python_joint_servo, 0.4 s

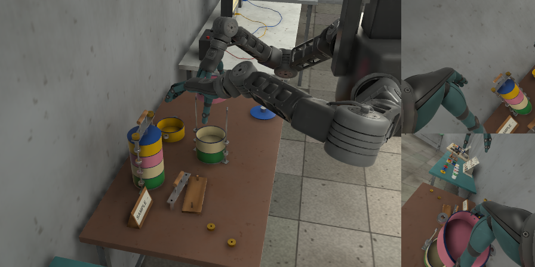R joints 31 37 -13 113 68 -96 -21, 501 -219 343, -1 -1 -100, 52 85 -1, 96, tips 16 -23 118, 22 110 121, 4 110 123, -12 106 122. L joints 131 60 -123 127 -128 43 -117, 550 158 475, 41 -8 -91, -82 40 -41, 96, tips 15 12 123, 21 -106 124, 4 -106 125, -13 -107 122. Torso joints 409. Base. Camera 430 1193 1125, 7 -81 -58, -100 -8 -1
right.servo_j([0.546, 0.649, -0.224, 1.973, 1.194, -1.667, -0.371])
right.gripper.move(0.096)
right.move_thumb(0.016, -0.023, 0.118)
right.move_index(0.022, 0.110, 0.121)
right.move_middle(0.004, 0.110, 0.123)
right.move_ring(-0.012, 0.106, 0.122)
left.servo_j([2.286, 1.046, -2.141, 2.218, -2.240, 0.748, -2.047])
left.gripper.move(0.096)
left.move_thumb(0.015, 0.012, 0.123)
left.move_index(0.021, -0.106, 0.124)
left.move_middle(0.004, -0.106, 0.125)
left.move_ring(-0.013, -0.107, 0.122)
torso.move(0.409)
base.move(0.000, 0.000, 0.000)

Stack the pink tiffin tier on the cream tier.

right.servo_j([0.549, 0.642, -0.232, 1.965, 1.191, -1.657, -0.389])
right.move_thumb(0.012, 0.001, 0.124)
right.move_index(0.020, 0.085, 0.126)
right.move_middle(0.004, 0.095, 0.125)
right.move_ring(-0.011, 0.099, 0.124)
left.servo_j([2.286, 1.047, -2.141, 2.218, -2.239, 0.747, -2.048])
